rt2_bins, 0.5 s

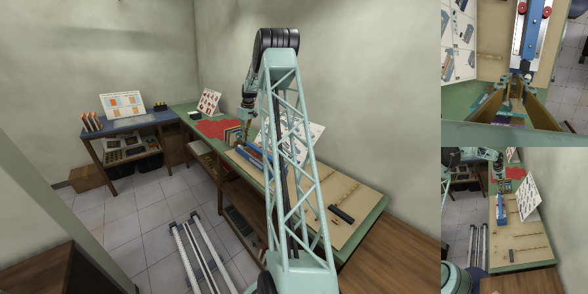R 788 -514 117, 0 0 -100, 1 100 0, 14. Base. Camera 55 162 648, 72 -45 -53, -53 -85 0

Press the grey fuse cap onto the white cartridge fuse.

0 128 129 111 128 128 128 255 128 128 128
